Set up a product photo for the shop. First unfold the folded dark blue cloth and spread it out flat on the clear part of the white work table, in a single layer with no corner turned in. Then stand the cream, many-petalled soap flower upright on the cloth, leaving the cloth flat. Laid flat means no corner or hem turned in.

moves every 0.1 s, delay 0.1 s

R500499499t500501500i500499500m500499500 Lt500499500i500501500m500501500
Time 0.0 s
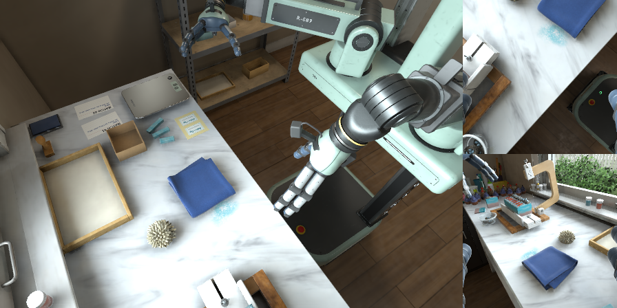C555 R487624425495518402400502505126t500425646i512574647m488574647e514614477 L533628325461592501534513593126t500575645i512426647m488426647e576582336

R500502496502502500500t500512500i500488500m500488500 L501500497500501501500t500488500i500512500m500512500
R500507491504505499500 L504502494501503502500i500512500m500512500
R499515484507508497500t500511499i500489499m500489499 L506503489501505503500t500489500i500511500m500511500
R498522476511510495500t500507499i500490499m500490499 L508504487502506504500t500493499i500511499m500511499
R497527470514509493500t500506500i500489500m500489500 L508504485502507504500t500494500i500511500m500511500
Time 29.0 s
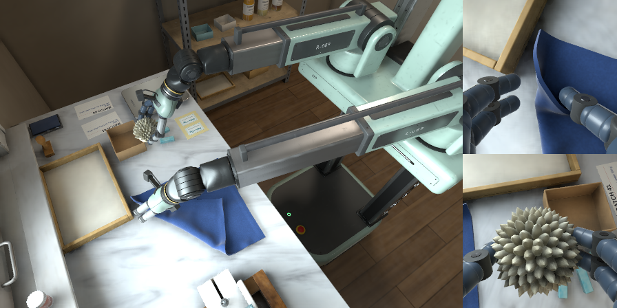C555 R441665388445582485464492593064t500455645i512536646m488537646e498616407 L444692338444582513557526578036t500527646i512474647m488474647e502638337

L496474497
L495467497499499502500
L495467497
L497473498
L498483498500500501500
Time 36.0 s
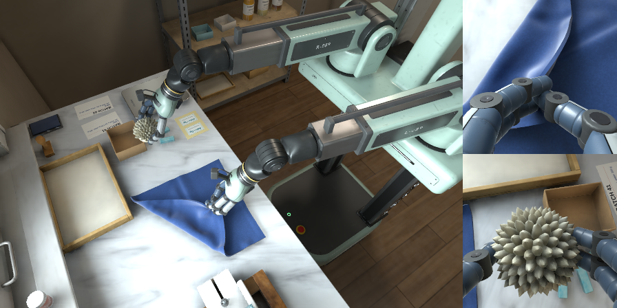C555 R441665388445582485464492593064t500455645i512536646m488537646e498616407 L489685337442581487502517599000t500502645i512503645m488492646e549632351

L487466477
L481462467
L477465459
L472478452500500499500
L471492448
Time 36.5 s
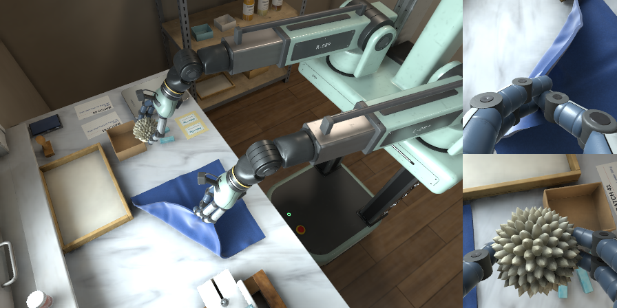C555 R441665388444582485464492593064t500455645i512536646m488537646e498616407 L482671324443581487502517599000t500502645i512503645m488492646e542622342

L471511449
L474526453
L477537459
L479540463
L482538469
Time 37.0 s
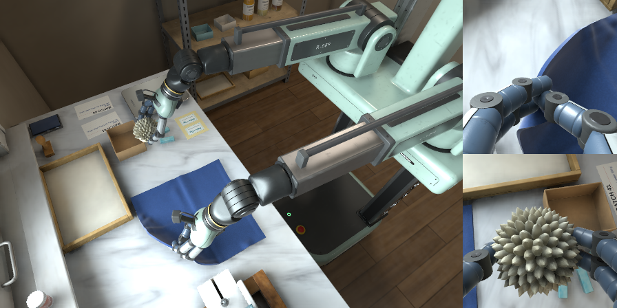C555 R441665388445582485464492593064t500455645i512536646m488537646e498616407 L471677306443582488502516599000t500502645i512503645m488492646e528626324

L485533473
L489526480500499499500
L492519485t500476484i500517490m500520490
L496511491t500487491i500507495m500511494
Lt500508499i500487501m500495499
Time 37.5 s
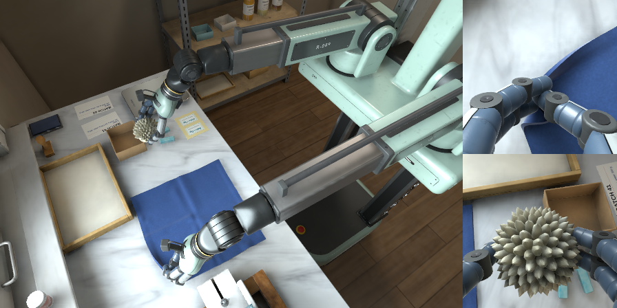C555 R441665388445582485464492593064t500455645i512536646m488537646e498616407 L464692295444582487502516599000t500502644i512503645m488493646e521637314

Lt500519501i500475502m500483501
Lt500520501i500479501m500481500
L500499500t500522502i500479502m500484501
Lt500512500m500493500
Lt500506500
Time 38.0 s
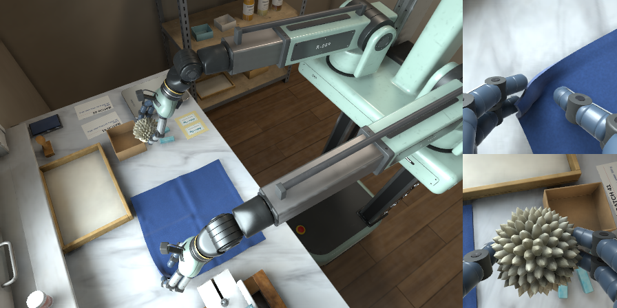C555 R441665388445582486464492593064t500455645i512536646m488537646e498616407 L464692294444582487501516599031t500524645i512478647m488475646e520639313

Lt500501500
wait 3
L500497500
L500496500
L500494499
L500490498
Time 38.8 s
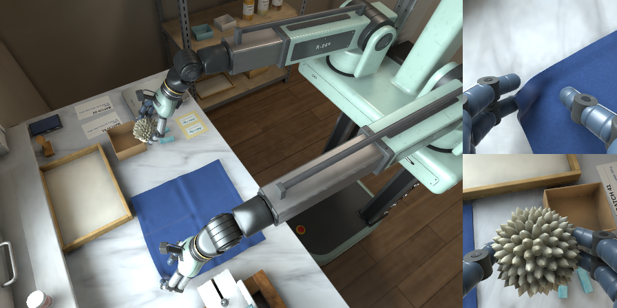C555 R441665388445582486464492593064t500455645i512536646m488537646e498616407 L464692294444582487501516599036t500527645i512474647m488474646e520638313

L499483497
L498474496
L498468495
L498467495
L499473496
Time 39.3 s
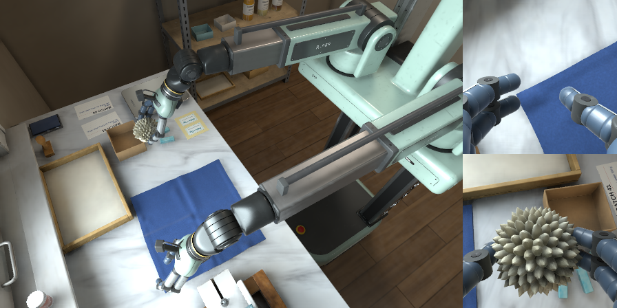C555 R441665388445582486464492593064t500455645i512536646m488537646e498616407 L463684293444582487501517599036t500527645i512474647m488474646e520632312

L499483497
hold
hold
L500498500
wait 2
R504500495500499500500 L506495502
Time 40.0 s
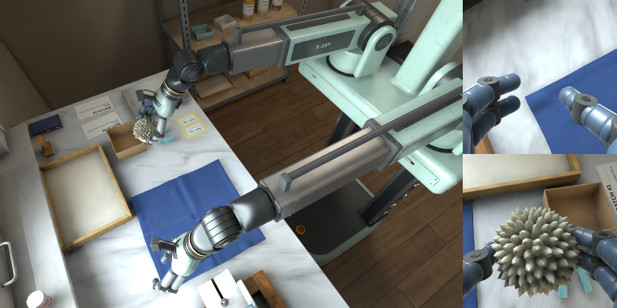C555 R441665388445582486464492593064t500455645i512536646m488537646e498616407 L463678291444582487501516599036t500527645i512474647m488474646e519626311

R509502488500497500500 L513490504
R517506475500495500500 L526481508
R524509465499493500500 L536474511
R530512456499491500500 L546469514
R533513452500490500500 L551467515
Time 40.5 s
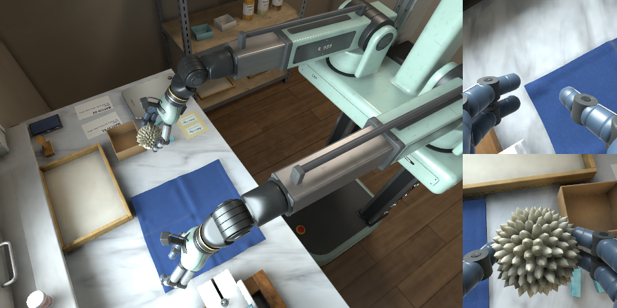C555 R445667381445582483460492591064t500455645i512536646m488537646e501617403 L470672294444582487501517599036t500527645i512474647m488474646e526622313

R535514450500489500500 L555468515
R535515449500489500500 L557471515
R535515449500489500500 L559475514
R534514448499489500500 L560478513
R535514449499489500500 L562480512
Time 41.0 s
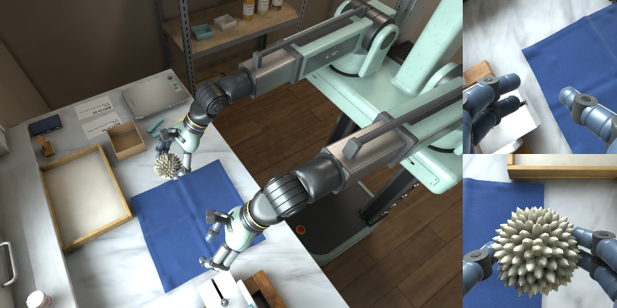C555 R460674360448582475446492584064t500455645i512536646m488537646e512623390 L493660300444582487501517599036t500527645i512474647m488474646e548611321

R534515449499489500500 L562480513
R533515451500490500500 L562480513
R530517456500491500500 L560480513501501499500
R523522467500493500500 L557481511503502495500
R514527480 L551483510506503492500
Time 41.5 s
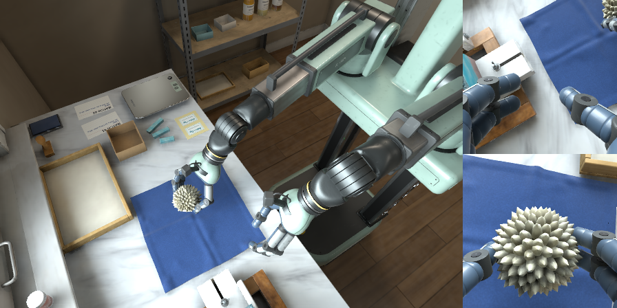C555 R474681338453582467434492575064t500455645i512536646m488537646e521628376 L519651305444582487501516599036t500527645i512474647m488474646e573605327

R507529491 L540486507507503490500
R502526497 L529490505506503492500
R501521499 L516494503504502494500
R500515500
L502498500
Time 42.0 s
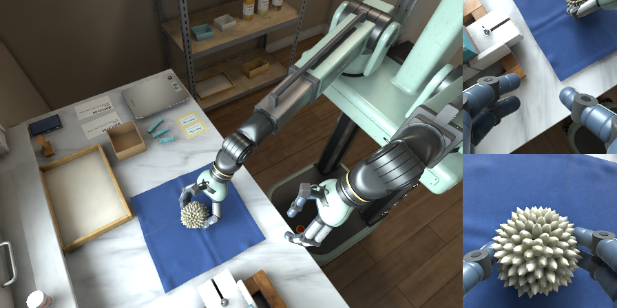C555 R477692333454582465432492572064t500455645i512536646m488537646e523638372 L536646308452588495507509599036t500527645i512474647m488474646e583599327

hold
L500499500
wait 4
R500500501
hold
hold
Rt500507500i500494499m500494500
Rt500501500i500500501m500500501
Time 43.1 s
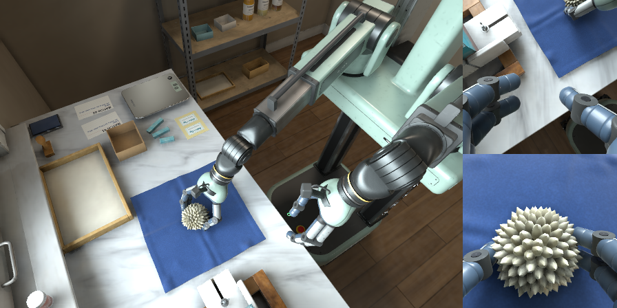C555 R477694333454582465432492572064t500455645i512536646m488537646e523640372 L536646308454588496507508599036t500527645i512474647m488474646e583598326

Rt500498500i500502500m500502500
Rt500496500i500504500m500504500
Rt500490500i500514499m500513499
Rt500488500i500517500m500515500
Rt500494500i500513500m500511500
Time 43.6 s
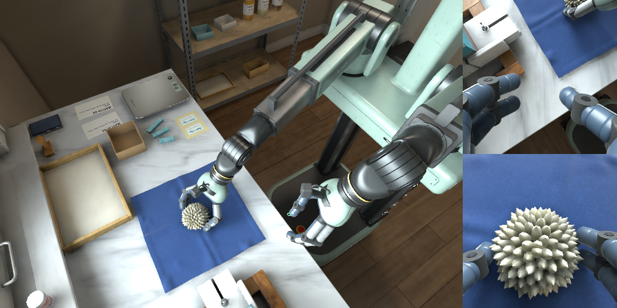C555 R477694333454582465432492572079t500448645i512544646m488545647e523640372 L536646308454588496507508599036t500527645i512474647m488474646e583598326

Rt500499500i500505500
Rt500503500
Rt500502500
R501495501
R503487502
R506476505500499500500
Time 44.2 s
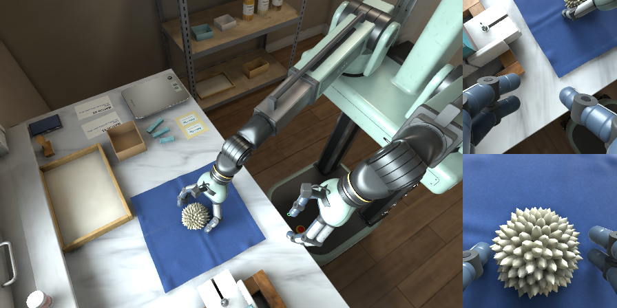C555 R477694333454582465432492572090t500446645i512553647m488553647e523640372 L536646308454588496507508599036t500527645i512474647m488474646e583598326

R508465508
R511458514
R512456521
R513457532
R514460544
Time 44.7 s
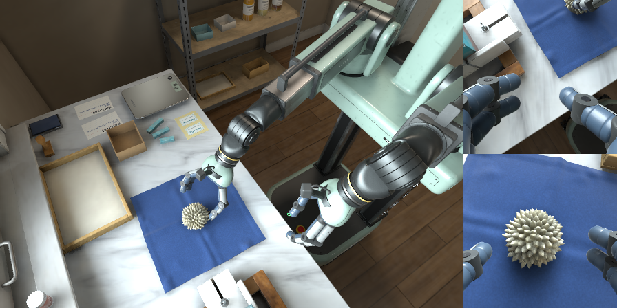C555 R482679339454582465431492572090t500446645i512553647m488553647e526628377 L536646308454588496507508599036t500527645i512474647m488474646e583598326

R515462553
R516463558
R515464557502500497500
R514465555506500492500
R511470547508500489500
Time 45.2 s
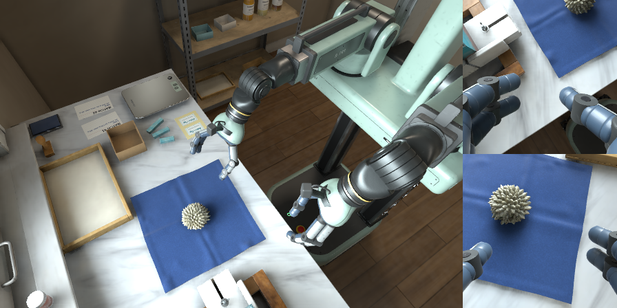C555 R488662361455583465431493572090t500446645i512553647m488553647e534615396 L536646308454588496507508599036t500527645i512474647m488474646e583598326

R508476536507500490500
R505485523505500493500
R502492511503500496500
hold
hold
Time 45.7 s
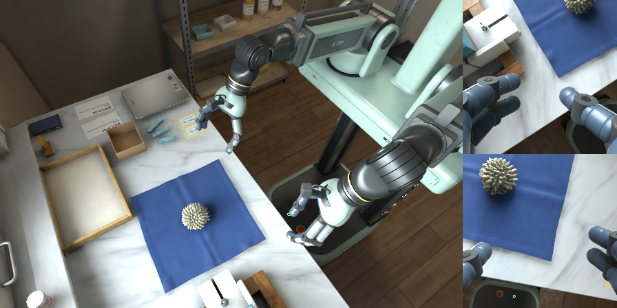C555 R491655373465589472430495571090t500446645i512553647m488553647e533605405 L536646308454588496507508599036t500527645i512474647m488474646e583598326

R500499500
hold
hold
hold
hold
